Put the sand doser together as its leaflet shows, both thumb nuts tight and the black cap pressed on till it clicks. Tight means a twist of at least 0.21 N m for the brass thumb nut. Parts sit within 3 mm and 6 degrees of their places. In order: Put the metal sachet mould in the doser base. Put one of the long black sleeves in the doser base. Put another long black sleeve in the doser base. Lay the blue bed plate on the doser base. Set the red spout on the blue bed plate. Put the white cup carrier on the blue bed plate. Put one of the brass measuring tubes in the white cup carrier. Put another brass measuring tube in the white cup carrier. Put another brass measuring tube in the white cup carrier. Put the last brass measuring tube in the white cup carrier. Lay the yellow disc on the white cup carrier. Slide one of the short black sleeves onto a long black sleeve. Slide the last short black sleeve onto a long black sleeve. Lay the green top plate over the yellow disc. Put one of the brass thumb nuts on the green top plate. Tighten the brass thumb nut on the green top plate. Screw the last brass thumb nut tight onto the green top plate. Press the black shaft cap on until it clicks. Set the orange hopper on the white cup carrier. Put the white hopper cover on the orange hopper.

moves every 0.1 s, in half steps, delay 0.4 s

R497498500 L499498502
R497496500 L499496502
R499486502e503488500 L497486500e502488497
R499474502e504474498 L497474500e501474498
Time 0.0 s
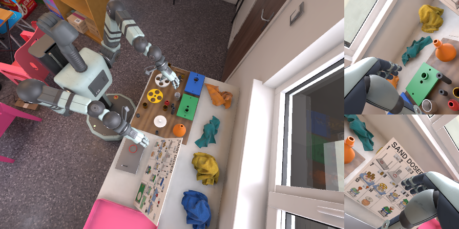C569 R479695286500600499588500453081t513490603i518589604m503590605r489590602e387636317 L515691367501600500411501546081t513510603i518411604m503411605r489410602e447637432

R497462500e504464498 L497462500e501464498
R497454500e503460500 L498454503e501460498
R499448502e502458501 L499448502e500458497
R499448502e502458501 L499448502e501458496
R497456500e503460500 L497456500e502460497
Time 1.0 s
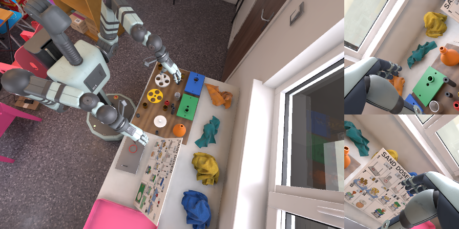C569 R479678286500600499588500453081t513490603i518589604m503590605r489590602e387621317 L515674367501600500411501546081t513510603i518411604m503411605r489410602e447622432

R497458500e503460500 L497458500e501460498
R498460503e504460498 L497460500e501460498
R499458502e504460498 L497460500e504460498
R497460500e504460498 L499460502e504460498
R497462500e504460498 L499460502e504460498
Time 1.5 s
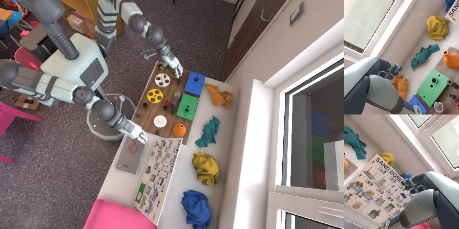C569 R479667286500600500588500453081t513490603i518589604m503590605r489590602e387610317 L515663367500600500411501546081t513510603i518411604m503411605r489410602e447611432

R499464502e504460498 L497464500e504460498
R499476502e505468496 L496476502e506468499
R497488500e504484498 L498488503e506484499
Re504496498 L499496502
hold
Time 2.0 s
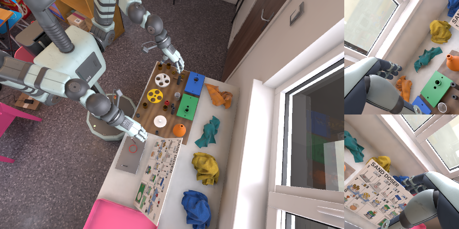C569 R479656286500600499588500453081t513490603i518589604m503590605r489590602e387598317 L515652367501600500411501546081t513510603i518411604m503411605r489410602e447600432

hold
hold
hold
Lr500504501
Li501500500m501500500r500524499
R499498502 Li502500500r501551481
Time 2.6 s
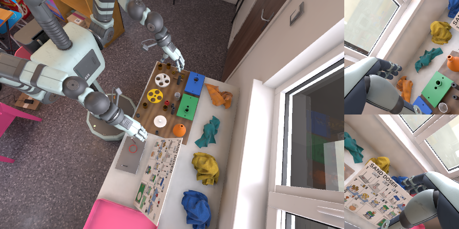C569 R479654286500600500588500453081t513490603i518589604m503590605r489590602e387594317 L515650367500600500411500546081t513510603i518411604m503411605r489410602e447595432

Lm502500500r502550460
Lr503529456
hold
hold
Lr500500497
L499504502500502500500t500497501i500505501m500503500
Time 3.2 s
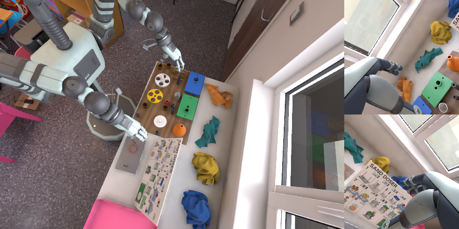C569 R479654286500600500588500453081t513490603i518589604m503590605r489590602e387594317 L515650367501600500411501546081t513510603i520411604m505411605r491464575e447595432

L504516505501506498500t500494501i500509501m500506500
L510538510502510497500t500491501i500511501m500509500
L515566514504514495500t500490500i500505500m500510500
L518588516505518494500t500495500i500504500m500505500
L518596516505518494500t500496500i500503500m500505500
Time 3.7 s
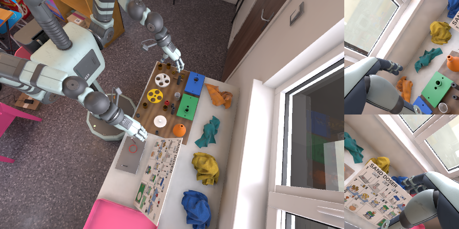C569 R479654286500600500588500453081t513490603i518589604m503590605r489590602e387594317 L515651367501600500412501547081t513509604i520414605m505412605r491466556e448595432

L518600516505518494500t500494500r500500499
L520602517505520494500t500499500i501500500m500501500
L520602517505520494500t500497500i500501500m500501500
L520600517505520494500t500501500m500501500
L520600517505520494500
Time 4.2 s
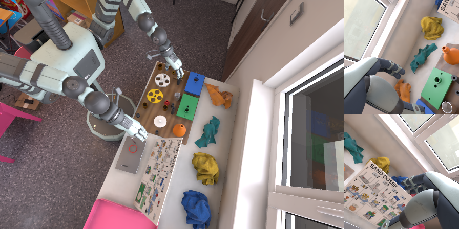C569 R479654286500600499588500453081t513490603i518589604m503590605r489590602e387594317 L521672371506600504420502559063t513499604i520424605m505423605r491466556e456599435

L520600517505520494500
L520600517505520494500e558558499
L520600517505522494500e557566498
L520600517505522494500e552566494
L521600518506520492500e550570490
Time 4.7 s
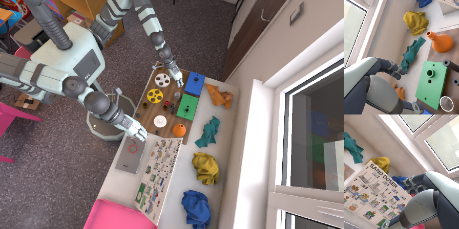C569 R479654286500600499588500453081t513490603i518589604m503590605r489590602e387594317 L527701375513599507433503574059t513496604i520425605m505425605r491466555e471609435

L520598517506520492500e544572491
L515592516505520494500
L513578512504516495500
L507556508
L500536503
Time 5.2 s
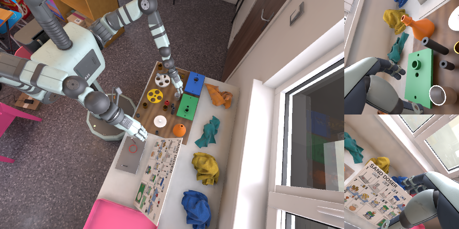C569 R479654286500600499588500453081t513490603i518589604m503590605r489590602e387594317 L534729380520597510449502586059t513497604i520425605m505425605r491466555e485626434

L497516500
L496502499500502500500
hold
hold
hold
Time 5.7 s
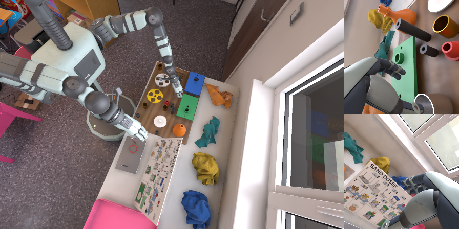C569 R479654286500600499588500453081t513490603i518589604m503590605r489590602e387594317 L537746382524597510457501590059t513497604i520425605m505425605r491466555e492641431

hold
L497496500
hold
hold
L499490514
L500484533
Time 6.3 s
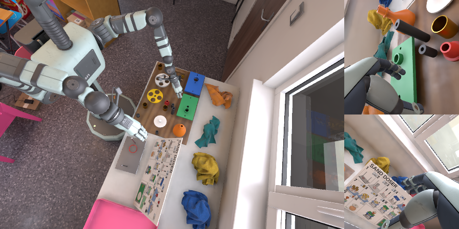C569 R479654286500600499588500453081t513490603i518589604m503590605r489590602e387594317 L536746382524597510458501591059t513497604i520425605m505425605r491466555e492641431

L501484556
R496498502 L503490572501498498500
L505490574
L505492566
L500506543
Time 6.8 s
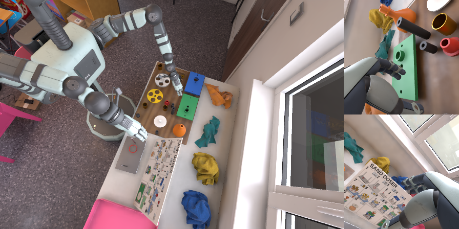C569 R479654286500600500588500453081t513490603i518589604m503590605r489590602e387594317 L537744387524597510458501591059t513497604i520425605m505425605r491466555e492640434

L498520519
L499516504
hold
hold
hold
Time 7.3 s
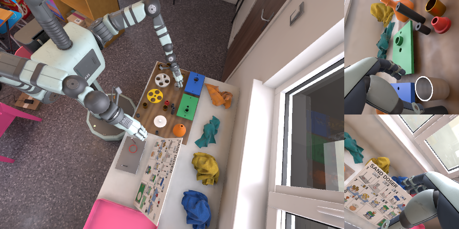C569 R479654287500600499588500453081t513490603i518589604m503590605r489590602e387594317 L537744403524596510457501590059t513497604i520425605m505425605r491466555e489638446

hold
hold
L497516498e506518502
L494532498
L496534499500502500500
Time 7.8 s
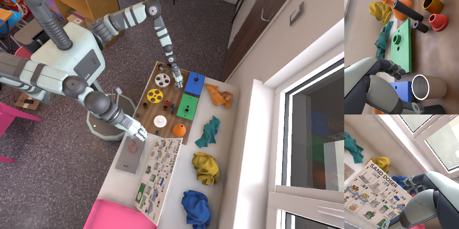C569 R479654286500600499588500453081t513490603i518589604m503590605r489590602e387594317 L538745403524596511457501590059t513497604i520425605m505425605r491466555e490640446

L497530498
L496528499500500500500
L497522500
L497512500
hold
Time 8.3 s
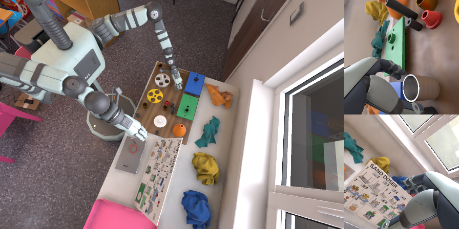C569 R479654287500600499588500453081t513490603i518589604m503590605r489590602e387594317 L537752403524597510458501591059t513497604i520425605m505425605r491466555e491645446

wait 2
Lt500496500i500503500m500504500
Lt500495500i500504500m500505500
Lt500495500i500504500m500505500
Lt500495500i500504500m500505500
Lt500495500i500504500m500505500
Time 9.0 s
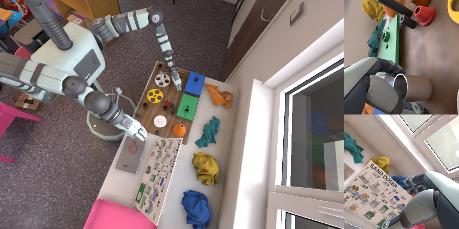C569 R479654286500600499588500453081t513490603i518589604m503590605r489590602e387594317 L537756403524597510458501591059t513497604i520425605m505425605r491466555e493649444

Li500505500m500505500
Lt500496500i500505500m500505500
Lt500496500i500505500m500505500
Lt500499500i500501500m500501500
Lt500492499i500502499m500503499
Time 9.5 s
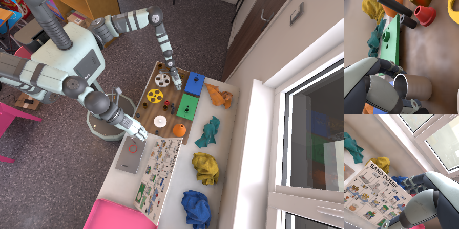C569 R479654286500600499588500453081t513490603i518589604m503590605r489590602e387594317 L537756403524597510457501591044t513489604i520432605m505433605r491466555e493649444

Lt501485498i500505499m500505498r500500498
Lt501482497i499508499m500508498
L498488499r500500497
L498468499t501483497i499510499m500510498
L497448500r500500498
L497430500r500500498
L498418499t501482497r500500498
L498410499
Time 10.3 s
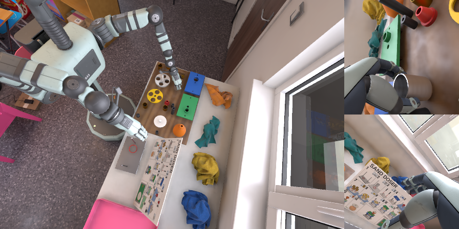C569 R479654287500600499588500453081t513490603i518589604m503590605r489590602e387594317 L537754403524597511458501591039t513487604i520435605m505435605r491466552e492648445

L498414499r500499498
L498420499
L498436499
L498452499r500499498e481476508
L497470500
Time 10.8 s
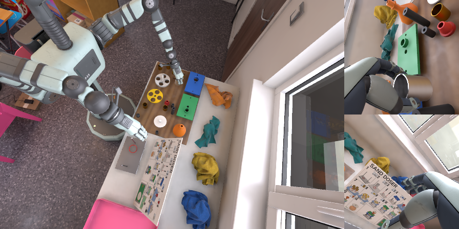C569 R479654287500600499588500453081t513490603i518589604m503590605r489590602e387594317 L537734403524597510458501591039t513487605i520435605m505436605r491466550e486633448

L497486500
hold
hold
hold
hold
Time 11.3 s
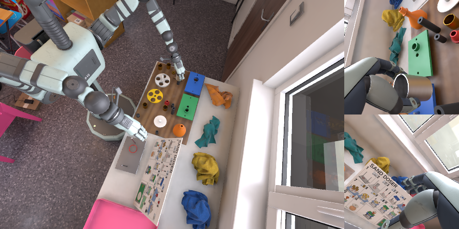C569 R479654286500600499588500453081t513490603i518589604m503590605r489590602e387594317 L537721403524597510458501591039t513487605i520435605m505436605r491465547e479623451

hold
L497498498
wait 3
B503497495
B509490481
B517480463
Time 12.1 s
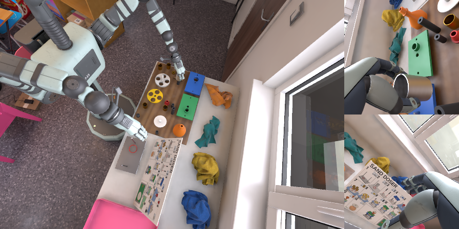C569 R479654286500600499588500453081t513490603i518589604m503590605r489590602e387594317 L537721403524597510458501591039t513487605i520435605m505436605r491464547e479623450

B523473451
L497498488 B525472449
B520478459
B512487475
hold
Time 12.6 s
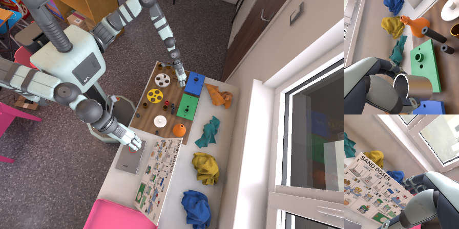C569 R472653273500600499585500447081t513490603i518589604m503590605r489590602e384594311 L540721384524597508465501594039t513487605i520435605m505436605r491464547e484623439

hold
hold
hold
hold
hold
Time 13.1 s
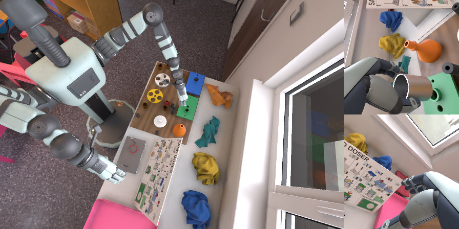C569 R462654252500600500579500438081t513490603i518589604m503590605r489590602e377594299 L540721355525597506475500597039t513487605i520435605m505436605r491464547e492623414

hold
hold
hold
hold
Le504508508
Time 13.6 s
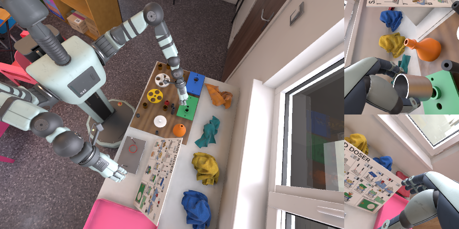C569 R463654252500600500579500438081t513490603i518589604m503590605r489590602e378594299 L541721356525597506475500597039t513487605i520435605m505436605r491464547e492623414

Le508520529
Le510532543
Le510536543
Le510540540
R496498499 L499492502e506534535
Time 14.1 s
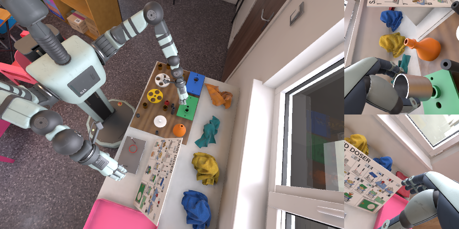C569 R463654252500600500579500438081t513490603i518589604m503590605r489590602e378594299 L541721356525597506475501597039t513487605i520435605m505436605r491464547e493624415

R489500494502496497500e486504479 L497472500e496510522
R480506487504490491500e464510455 L497446498
R466528479506484485500e443520432 L492422494
R458550476509480482500e433532419 L482414487500498500500
R455564473510476480500e431544415 L461432465500496500500
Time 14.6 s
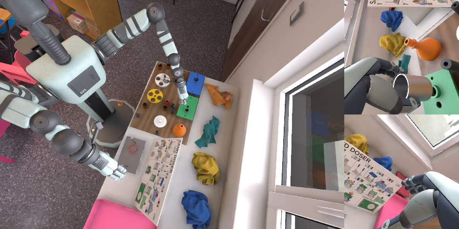C569 R462654253500600500579500439081t513490603i518589604m503590605r489590602e377594299 L541720357525597506475501597039t513487605i520435605m505436605r491464547e494633427

R455568473511474478500e432556418 L439462444502496501500
R456568472511474478500 L426486432502496501500
R455568471511476478500 L420500427500496500500
R455566473510476477500 L419504428500494500500
R455562476510474477500 L420504430
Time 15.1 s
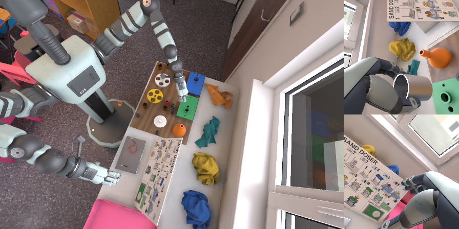C569 R454666247514599509588491454081t513490603i518589604m503590605r489590602e361601281 L535702351525597506473501596039t513487605i520435605m505436605r491464547e489625428

R454562475510474477500 L419504428497496500500
R455560473510476480500 L419502428497496500500
R458558473510476480500 L420500430500494500500e474482405
R459558474511474478500 L421500432
R456560475511474478500 L420498430499496502500
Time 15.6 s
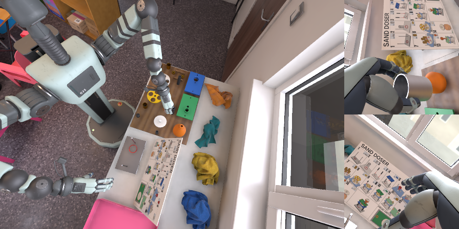C569 R442684240530592524594476474081t513490603i518589604m503590605r489590602e344620263 L514702331525597508469500595039t513487605i520435605m505436605r491464547e487615409

R458556476510476480500 L422496431499494502500
R464548481508478483500 L425494436499494502500
R470542487506482485500 L429494441
R478536493504488491500 L427494440500496500500
R487534498502492494500 L425494436500494500500
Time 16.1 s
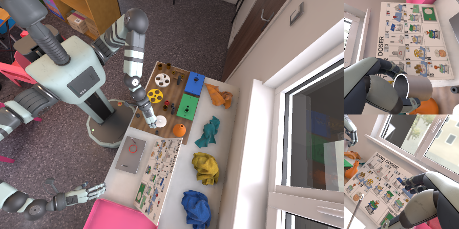C569 R431701233540581543591459493081t513490603i518589604m503590605r489590602e338643254 L492703311524597509464500593039t513487605i520435605m505436605r491464547e478610384

R494522501 L422500434499494502500
L424510435499496502500e447530430
L445540453e482552434
L471576478498498499500e519576439
L489598494e539594445
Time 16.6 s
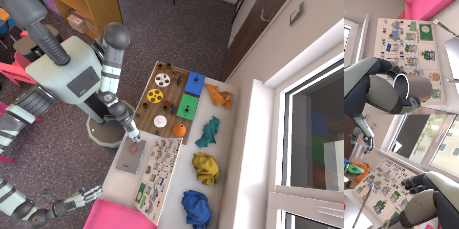C569 R425712229542575551586450502081t513490603i518589604m503590605r489590602e341657249 L472701292523597510459500591039t513487605i520435605m505436605r491464547e462610363

L499602502e547600455
L499604504e543606463
L499604504e533606470
L499596504e527602481
L498590506500500500500e522600487
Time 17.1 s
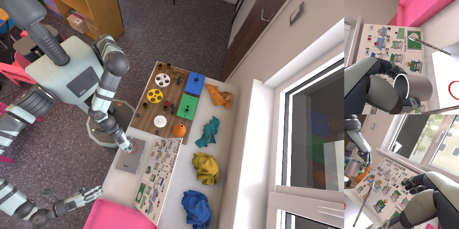C569 R425713229542575551586450502081t513490603i518589604m503590605r489590602e341658249 L462719283523597511458500591039t513487605i520435605m505436605r491464547e461626347

L499570504e515580494
L500548503e511560498
L500526503e507536500
hold
hold
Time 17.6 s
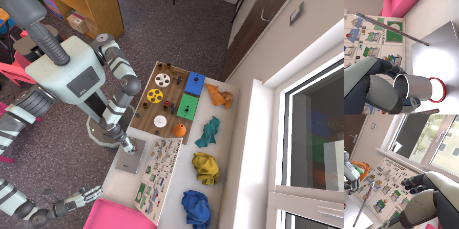C569 R425713229542575551586450502081t513490603i518589604m503590605r489590602e341658249 L462747283523597511458500591039t513487605i520435605m505436605r491464547e470654340

hold
hold
hold
R498496506
R497494508 L501498506
hold
